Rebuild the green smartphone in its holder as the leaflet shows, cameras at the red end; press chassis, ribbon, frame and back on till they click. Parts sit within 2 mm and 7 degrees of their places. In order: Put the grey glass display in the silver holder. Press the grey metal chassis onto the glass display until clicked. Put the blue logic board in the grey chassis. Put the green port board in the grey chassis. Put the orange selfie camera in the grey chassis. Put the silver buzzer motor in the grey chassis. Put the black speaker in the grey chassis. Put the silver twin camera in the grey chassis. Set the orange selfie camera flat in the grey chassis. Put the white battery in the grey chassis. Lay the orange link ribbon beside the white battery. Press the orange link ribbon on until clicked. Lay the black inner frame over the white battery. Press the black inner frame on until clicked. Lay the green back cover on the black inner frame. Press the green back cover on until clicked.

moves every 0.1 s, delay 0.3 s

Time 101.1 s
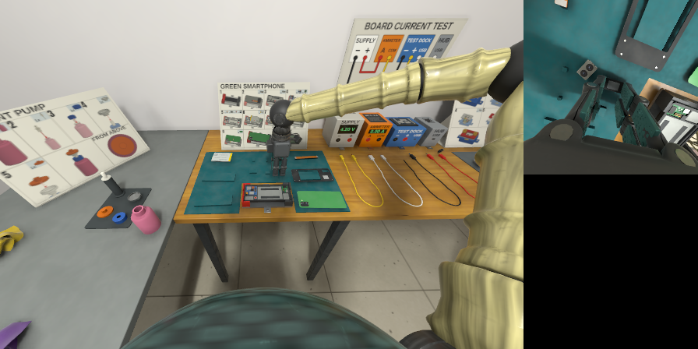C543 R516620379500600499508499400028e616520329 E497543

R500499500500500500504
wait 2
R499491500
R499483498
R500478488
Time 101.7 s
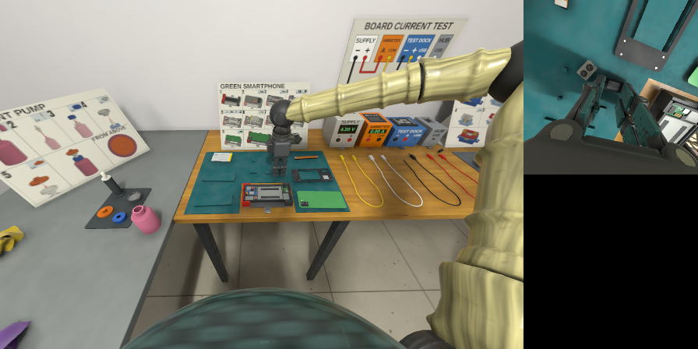C543 R516620379500600499508499400028e616520329 E497543

R500479477500501500500e509489487
R501487465500502500500e512491486
R501495456500503500500e511491486
R500500452499503500500e510491486
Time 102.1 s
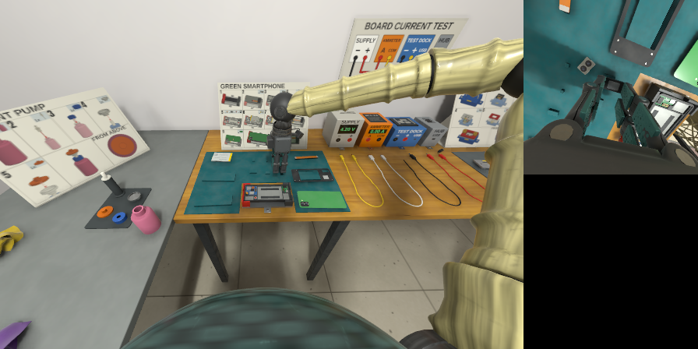C543 R516613375500600500508500400028e617517326 E497543

R500500452499503500500e509492487
R500501458499503500500e507493489
R500502466499502500500e504494492
R500504477499502500500e502498496
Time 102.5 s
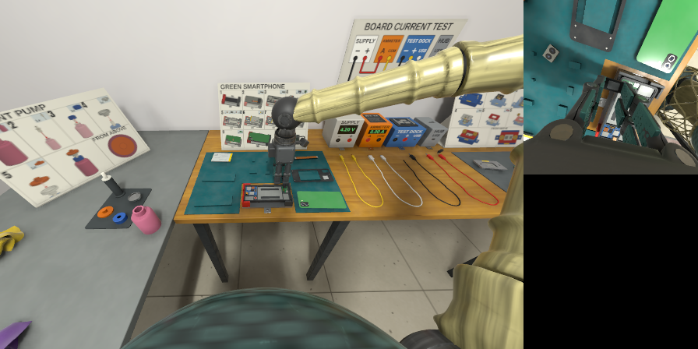C543 R516611357500600500504500400028e622513320 E497543

R500505487
R500505494
R500504498
hold
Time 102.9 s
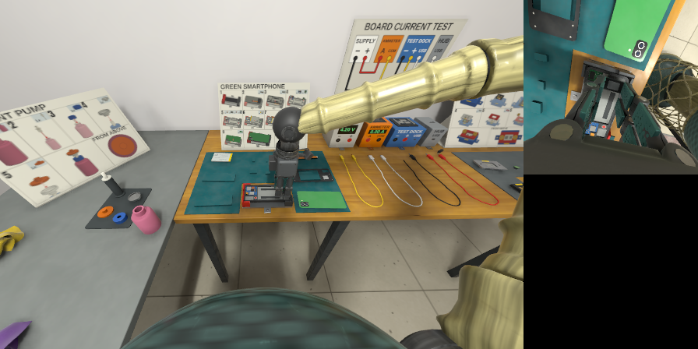C543 R516612344500600500500500400028e624510316 E497543

hold
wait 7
R499502500
R499503500
R500503500
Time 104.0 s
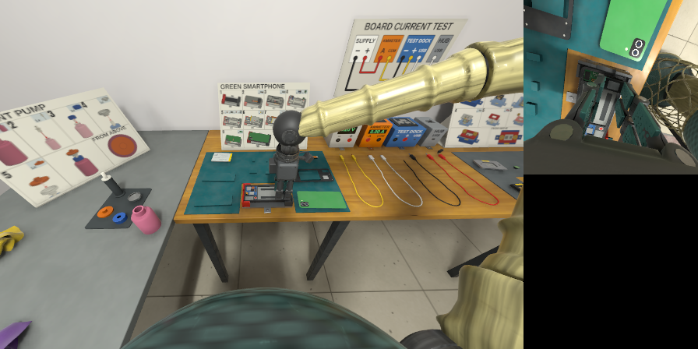C543 R516613343500600500500500400028e624510316 E497543

hold
hold
R499500500
hold
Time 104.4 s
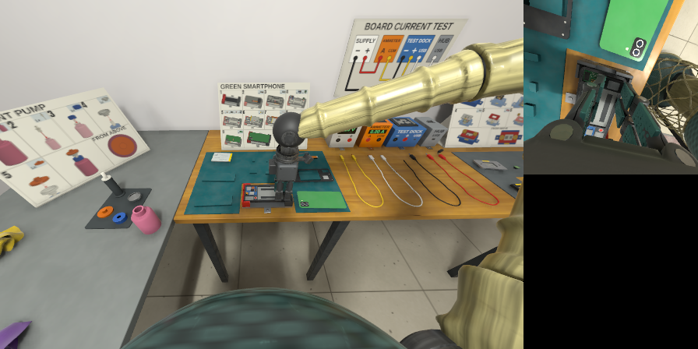C543 R516614343500600500500500400028e624511316 E497543

hold
hold
R500500500500500500510
R500500500500500500507
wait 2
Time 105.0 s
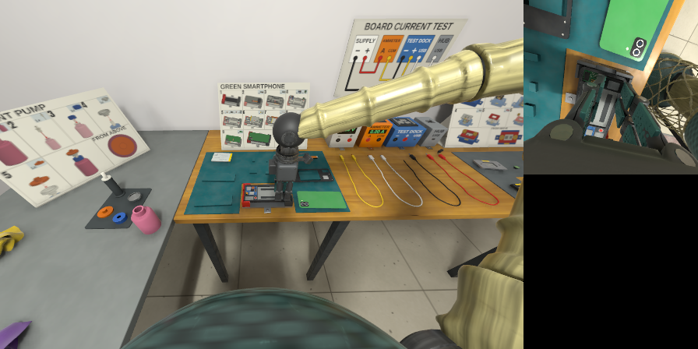C543 R516614343500600500500500400028e624511316 E497543

hold
hold
R501495507500502500500
R502491516500504500500
R504493530500508500500e500502502
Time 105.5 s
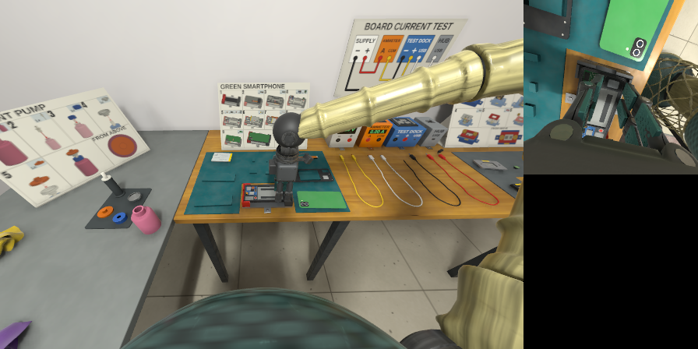C543 R516615343499600500500500400035e624511316 E497543

R506497541500511500500e498506506
R507499549500513500500e495506508
R508500551500514500500e493505509
R508500552500515499500e491505511
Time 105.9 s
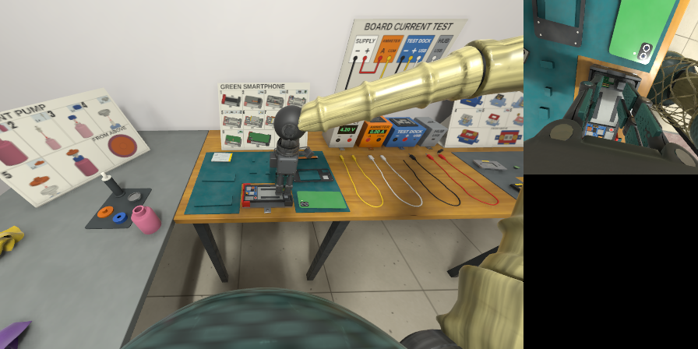C543 R517612350499600500494500400035e624511317 E497543

R508500551501514499500e489505512
R506502546501513500500e489504511
R505504539501511500500e490505511
R504507526501507500500
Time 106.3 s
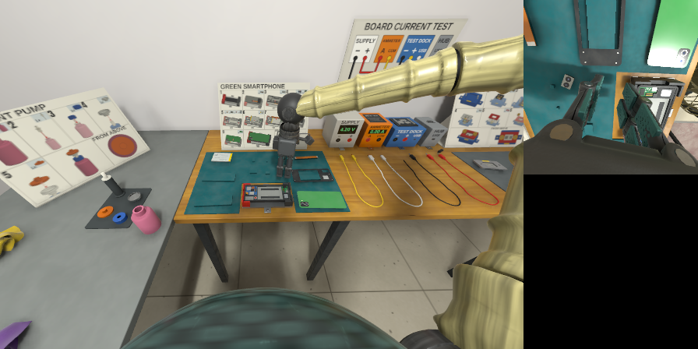C543 R521612372500600499473499404035e621513321 E497543

R502510513501503500500
R500508504
R499504501
hold
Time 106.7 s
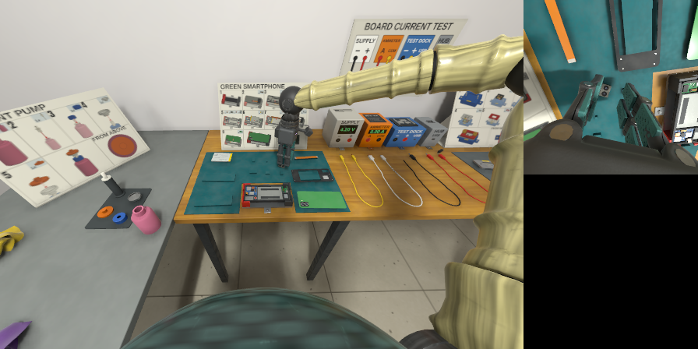C543 R524614388499600499458499409035e618516325 E497543

hold
hold
hold
hold
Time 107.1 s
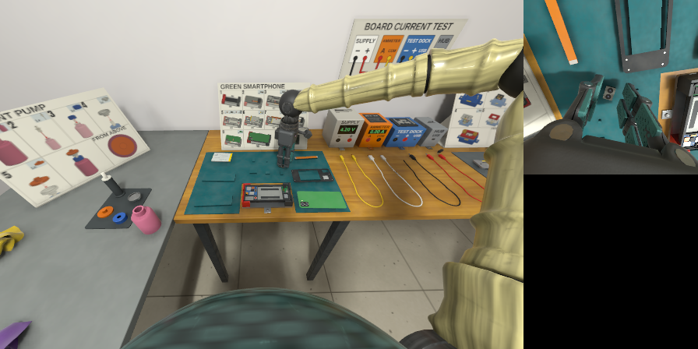C543 R524616390499600500458499409035e617517326 E497543

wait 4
R500506499500501500495
R500512499500501500492
R500513500
R499511500
R499507499
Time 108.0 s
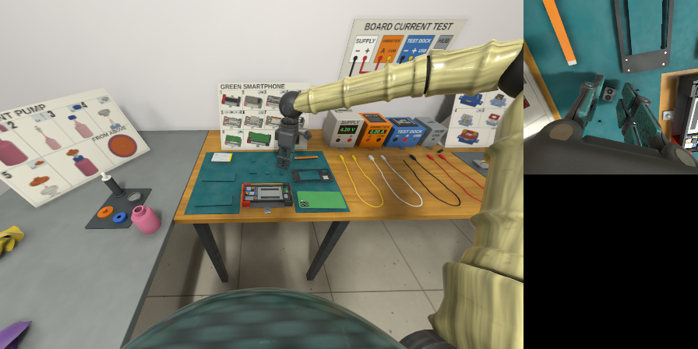C543 R524618389499600500457499410028e617517326 E497543

R500504499
hold
hold
R499500500500500500487
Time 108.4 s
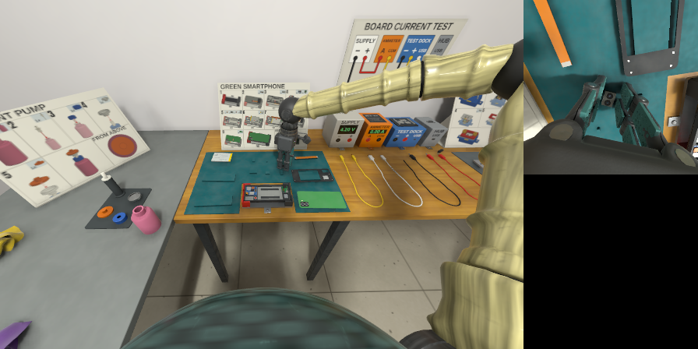C543 R524622389499600500457499410027e616518328 E497543

hold
hold
hold
hold
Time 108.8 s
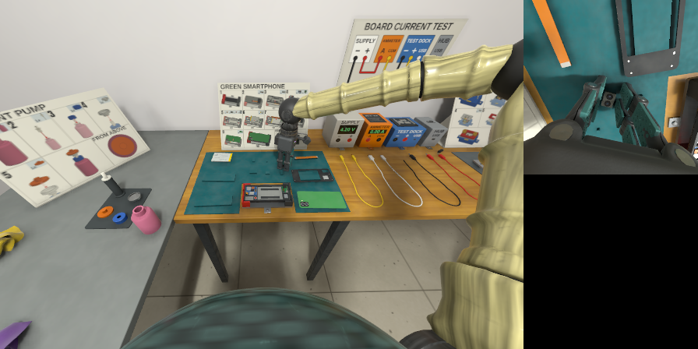C543 R524622389499600500457499410021e616518328 E497543

R500500500500500500494
hold
hold
R500490499e502499498
R499480498e503495495
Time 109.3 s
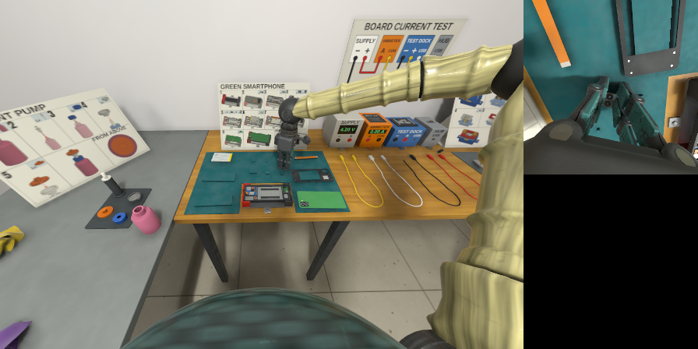C543 R524622389499600500457499410018e616518328 E497543

R496474493500498500500e501490493
R490475487500496500500e499488492
R482483475500493499500e496488494
R475493464500491499500e493491498
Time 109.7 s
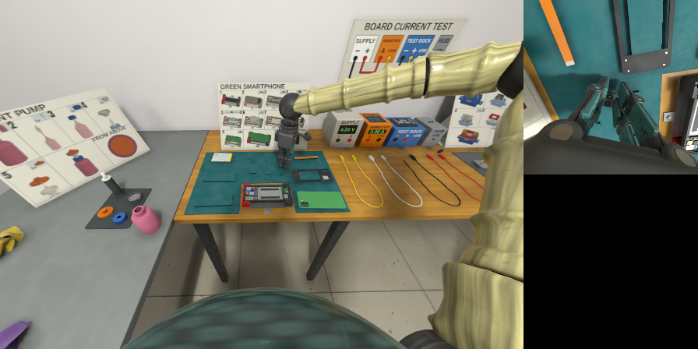C543 R523617389499600500457499410018e617518327 E497543

R472498459500489500500
R471500458499489500500
R471500458499489500500e487492503
R471500458499489501500e487494504
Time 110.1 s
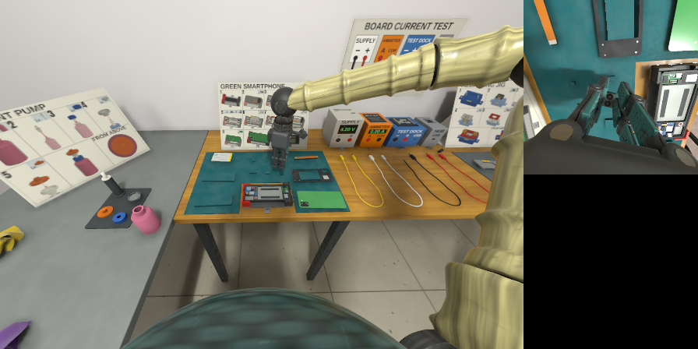C543 R515611377500600500468500405018e615512324 E497543

R471500458499489501500e484493504
R472500459500489500500e482492504
R475501463500490500500
R479502469499491501500
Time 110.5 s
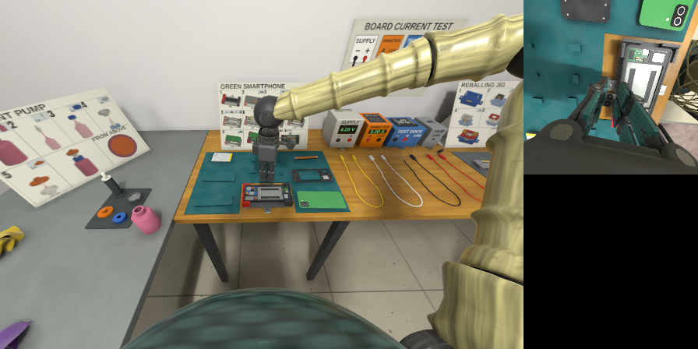C543 R502611358500600500484500401018e609508325 E497543

R485504478499494501500
R491505488499497500500
R496504495
R498503499
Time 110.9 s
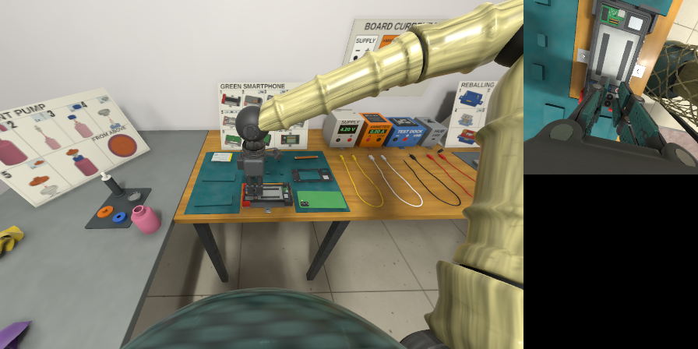C543 R492611344500600500499500400018e601504327 E497543

R500502500
hold
hold
hold
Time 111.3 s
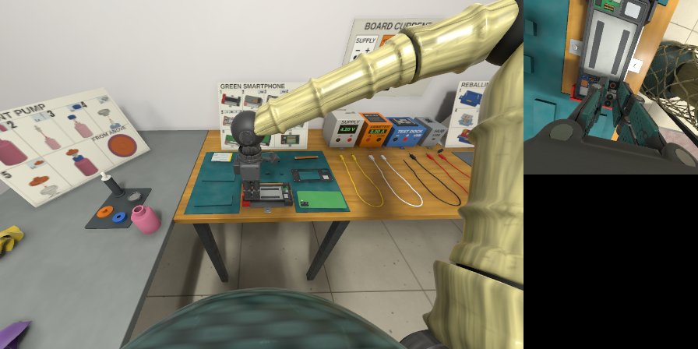C543 R491613342500600499500499400018e598504328 E497543

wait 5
R499501499
R500503499
R500503500
R500502500
hold
R500500499501499500500
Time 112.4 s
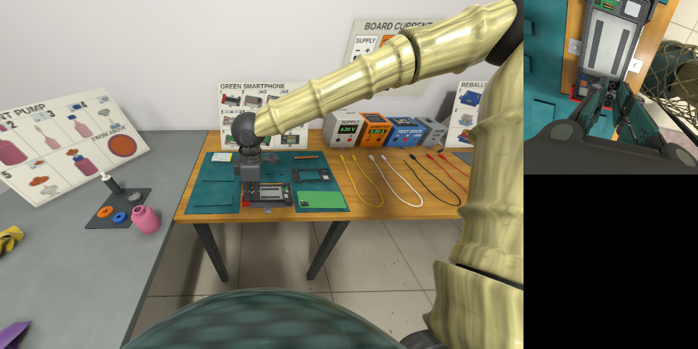C543 R491614341500600499500499400018e598504328 E497543

R500500500e502503502
R500500500500500500500e502503502
hold
hold
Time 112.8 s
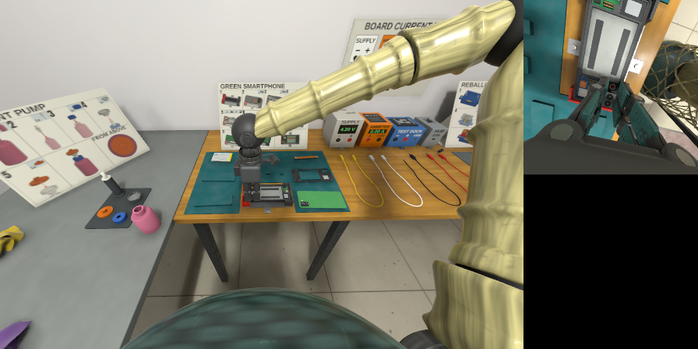C543 R491614341500600500501500400018e598504328 E497543

R499500499500500500510
R499500500500500500507
hold
hold
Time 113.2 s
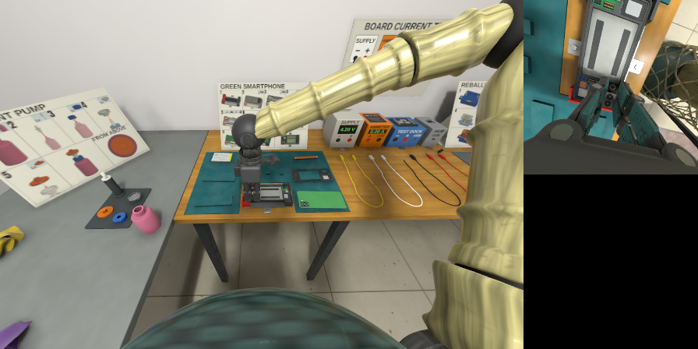C543 R491614341500600500501500400018e599505329 E497543

hold
hold
R504493502500500500508
R510486504500500500535
R519486509
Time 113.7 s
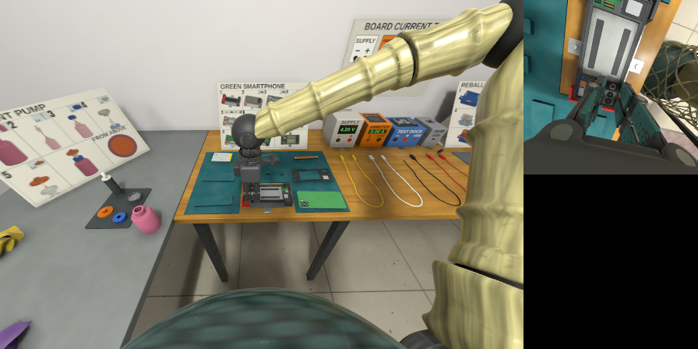C543 R491614341500600500501500400025e598505329 E497543

R526490513500500500520e529506489
R523494511
R516496507500500500504
R508497504
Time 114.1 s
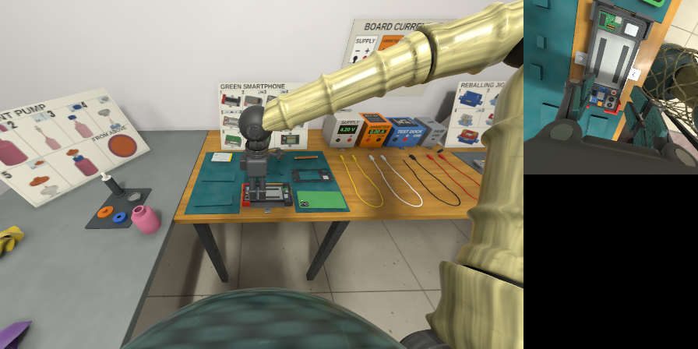C543 R497610344500600500501500400064e604504325 E497543

R504498502
R502500501
hold
hold
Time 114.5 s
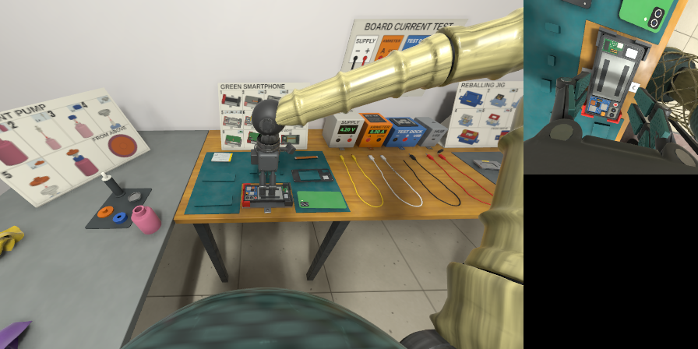C543 R503608347499600500501500400074e612507322 E497543

hold
hold
hold
hold
R490503500500500500476
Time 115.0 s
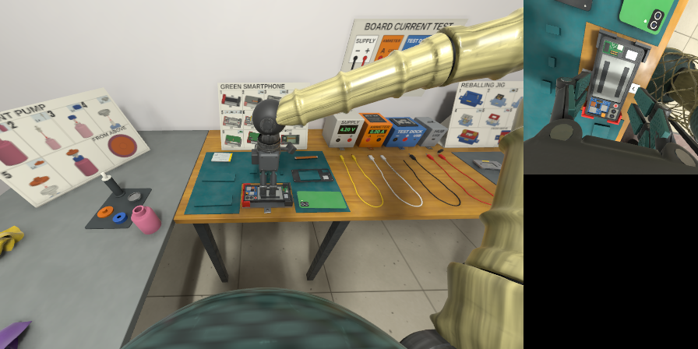C543 R503608347500600500501500400074e612507322 E497543

R480506501500500500460
R471509502500500499460e471500517
R469510501500500500461
R477510501
R488509500
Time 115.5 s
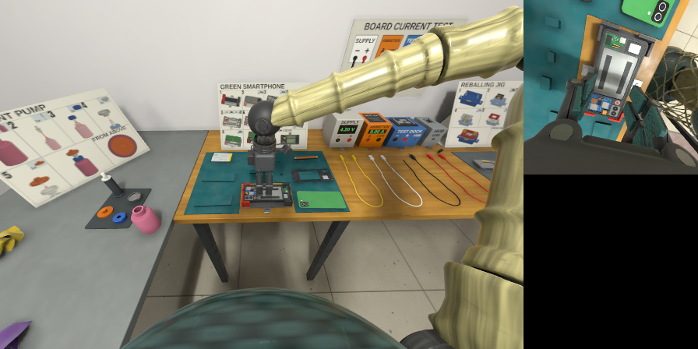C543 R499609348500600500501500400045e608506324 E497543

R496507500
R499504500
R500502500
R501500500
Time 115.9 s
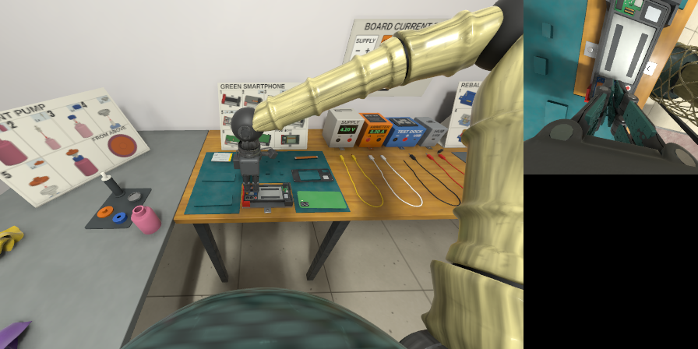C543 R490614348500600500501500400004e597506330 E497543

R502500500
R502500500
R501500500
hold
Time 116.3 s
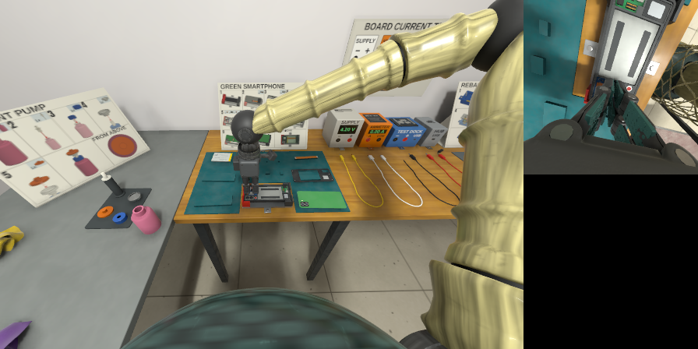C543 R490615348500600500501500400004e597507330 E497543

hold
R504493500500500500511
R510486499500500500540e513498492
R520485498500500500540e524499488
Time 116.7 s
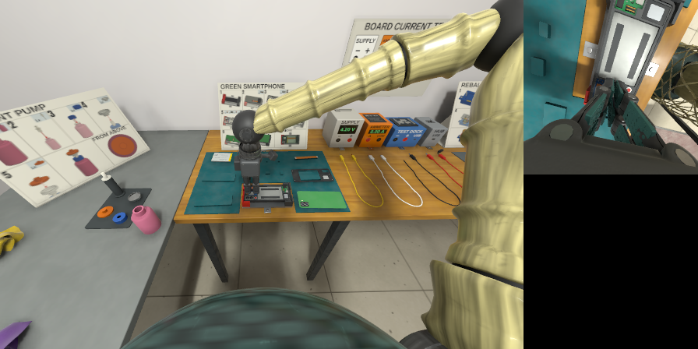C543 R490615348499600500501500400004e598507330 E497543

R528489499500500500540e529501485
R525493499e525502486
R517495499500500499514e516502491
R509497499
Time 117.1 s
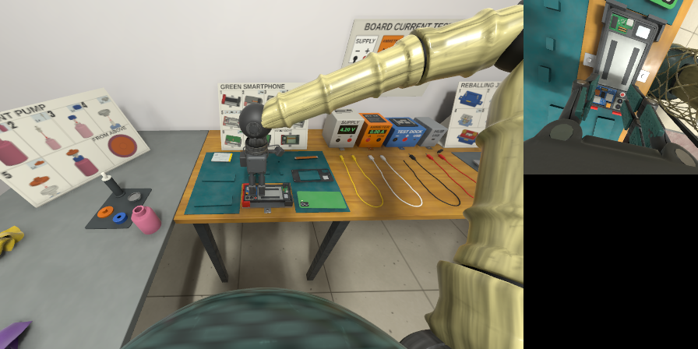C543 R496610348499600500501500400052e604506327 E497543

R504498500
hold
R500500500
hold
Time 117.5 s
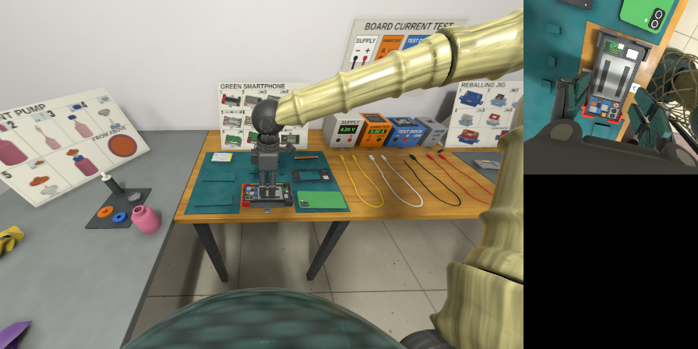C543 R503608347500600500501500400074e612507322 E497543

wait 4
R491503500500500500476
R482506500500500500460
R473509500500500500460
R471510500500500500460e471501516
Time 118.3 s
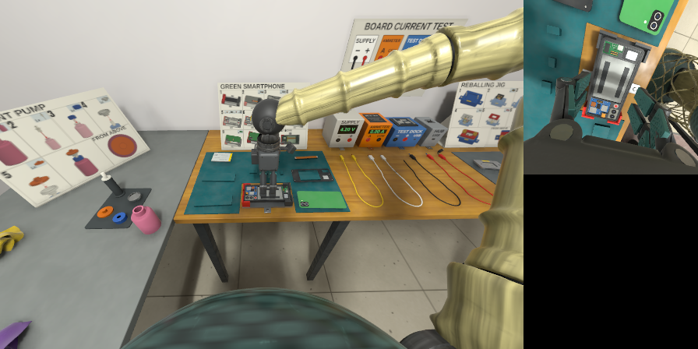C543 R503608347500600500501500400074e612507322 E497543

R478510500
R488509500500500501460
R495506500500500501471
R499504500
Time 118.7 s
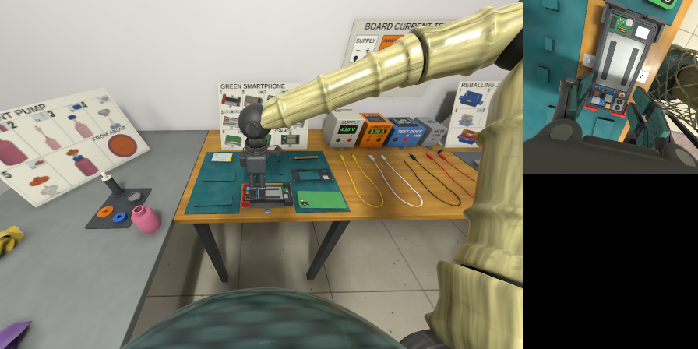C543 R493611348500600500501500400058e601506328 E497543

R499502500
R499501500
hold
R499501500
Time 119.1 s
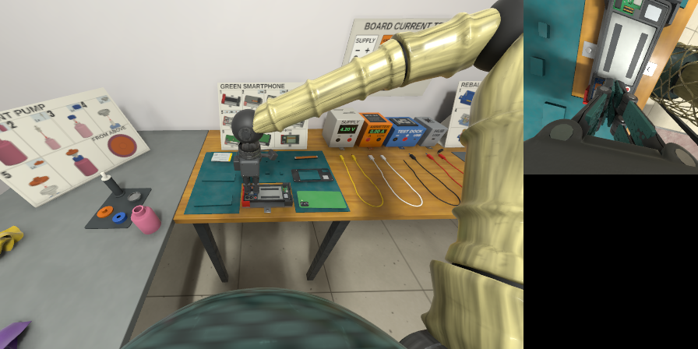C543 R490615348500600499501499400003e598507330 E497543

hold
R499502500
hold
R499500500
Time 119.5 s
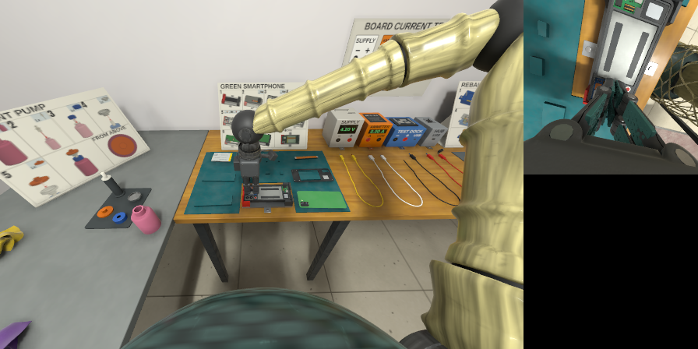C543 R490615348500600499501499400002e597507330 E497543

hold
hold
hold
R504493499500500500512
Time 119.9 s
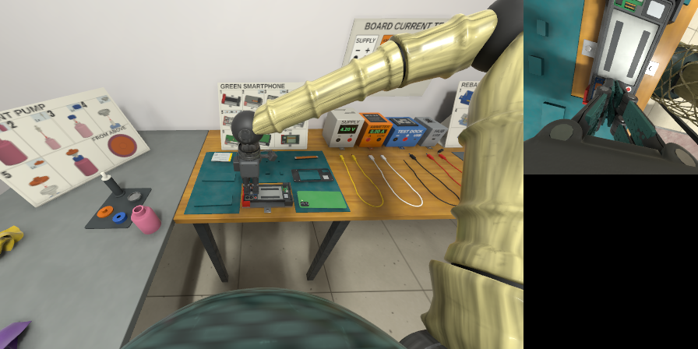C543 R489615348500600499501499400002e597507330 E497543

R510486499500500500540
R522484499501500500540e526498487
R530488500500500500540e533502485
R526492500500500500531e527502486
R517494500500500500520
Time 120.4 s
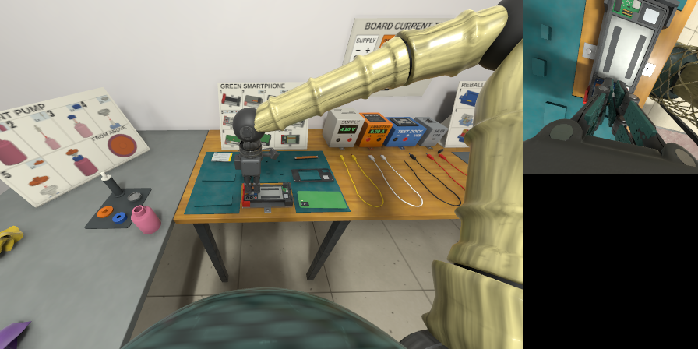C543 R492612348500600499501499400014e600506328 E497543

R509496500
R505499500
R502500500
hold
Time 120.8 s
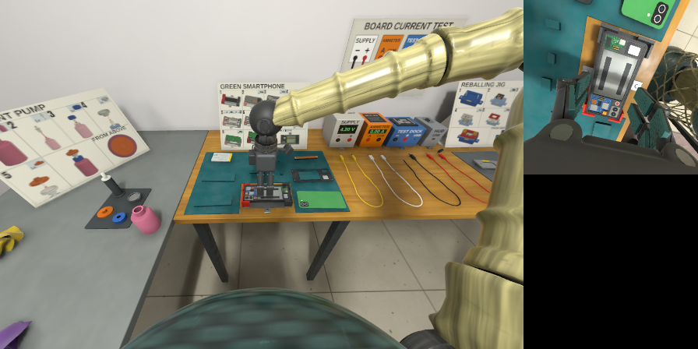C543 R502608347499600500501500400074e611507322 E497543

hold
hold
hold
hold
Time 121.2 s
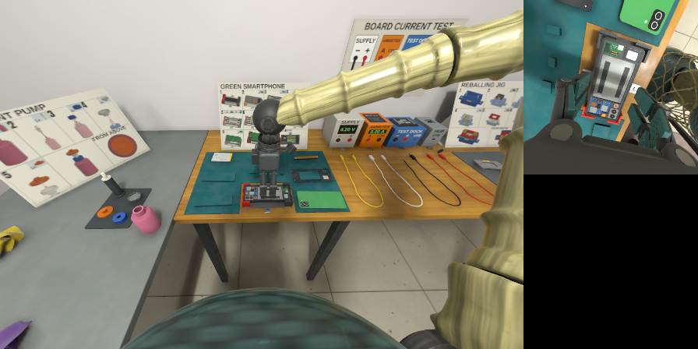C543 R503608347499600500501500400074e613507322 E497543

hold
R493501507
R485501516
R475502527500501499500e474503518
R469503534e467506522
R466504538500501500500e464507523
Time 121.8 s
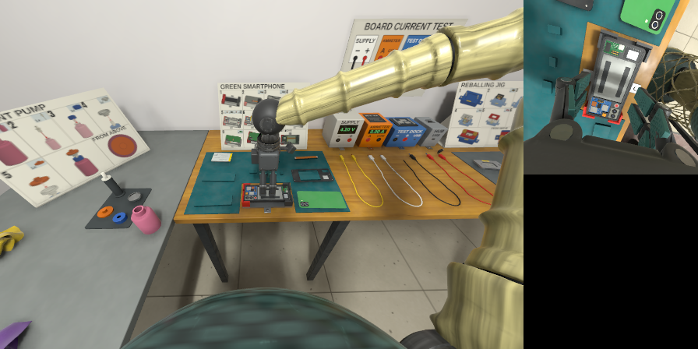C543 R502608349499600500501500400074e611507323 E497543

R465503540500502501500e463508522
R464503540e462509521
R464503540501501500500e462511520
R464503540501502500500e461512519
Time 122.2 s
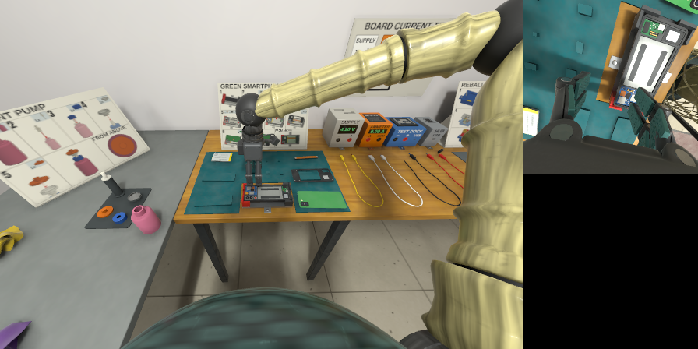C543 R490609362500600499499499400074e598509331 E497543

R464503541e461513517
R464503541e461514516
R465503540501501501500e461515515
R467503537501502501500e463514512
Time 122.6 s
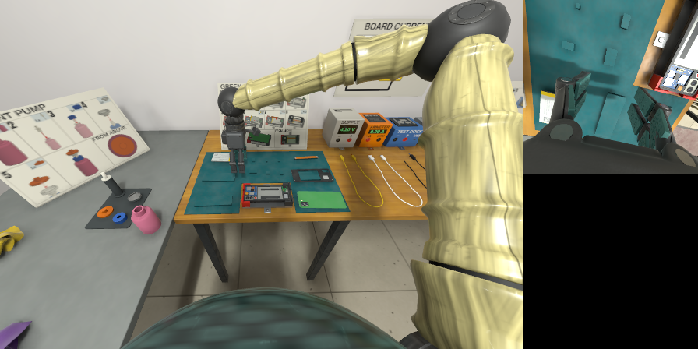C543 R475611380500600499497499400074e581514341 E497543

R471503533e466515510
R479504524502501500500e475512507
R487504515
R494503507
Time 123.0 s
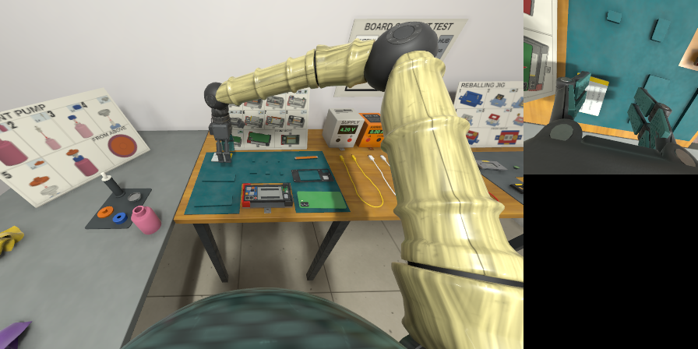C543 R460612397500600498495498400074e564520347 E497543

R498502503
R500502500
hold
hold
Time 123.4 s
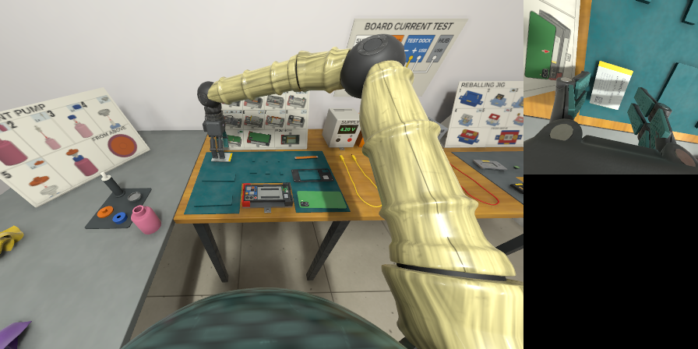C543 R454614405500600499494499400074e556524350 E497543

hold
hold
hold
hold
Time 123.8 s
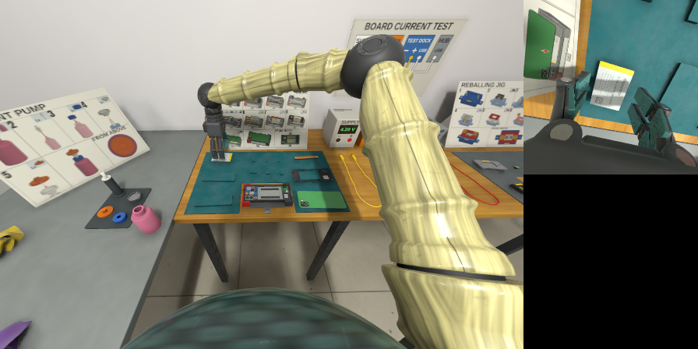C543 R454615405500600500494500400074e556524350 E497543

R500505500
R500511500
R499513500
R500510500
R500507500
R500504500
R500502500
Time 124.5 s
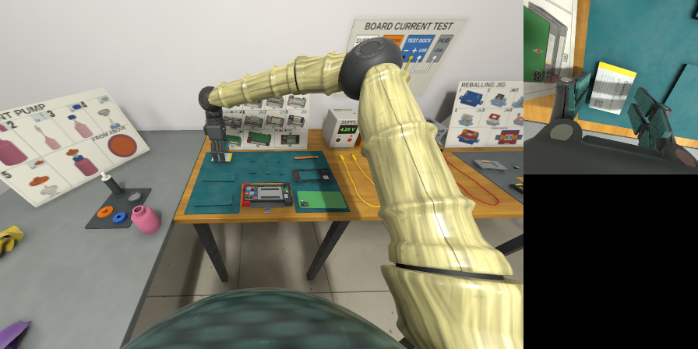C543 R454618405500600500494500400074e555526350 E497543

hold
R500500500500500500482
hold
hold
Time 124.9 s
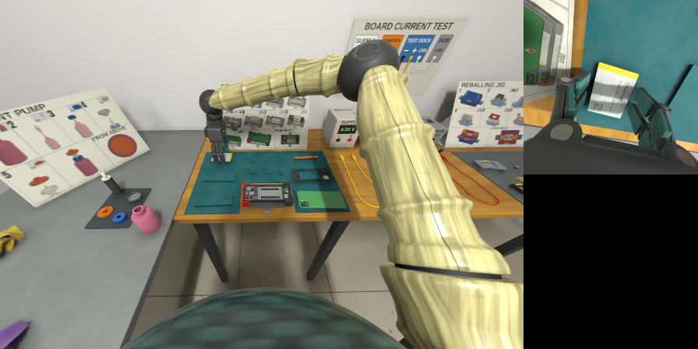C543 R454620405500600500494500400074e555527351 E497543

hold
hold
hold
R500502499500500500517
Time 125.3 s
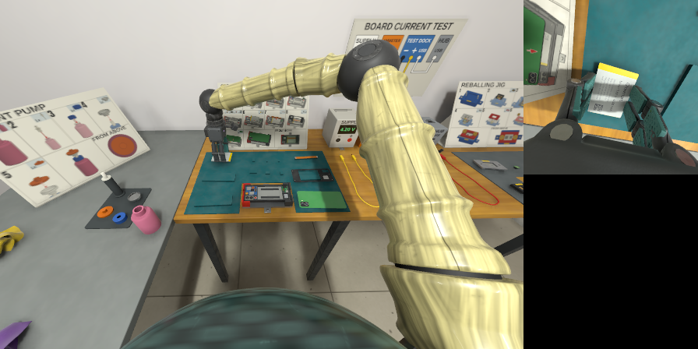C543 R454620405500600500494500400057e555526351 E497543

hold
hold
hold
hold
